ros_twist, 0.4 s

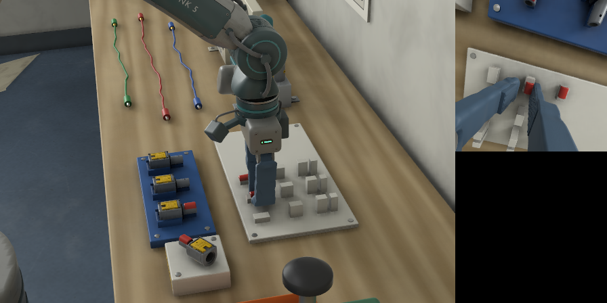R 548 134 20, 0 0 -100, -17 99 0, 20. Base. Camera 525 -847 681, -2 86 -51, 100 0 -5

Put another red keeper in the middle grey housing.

twist: {linear: {x: 0.000, y: 0.000, z: 0.000}, angular: {x: 0.00, y: 0.00, z: 0.00}}
gripper: {position: 0.010}
cmd_vel: {linear: {x: 0.000, y: 0.000}, angular: {z: 0.000}}
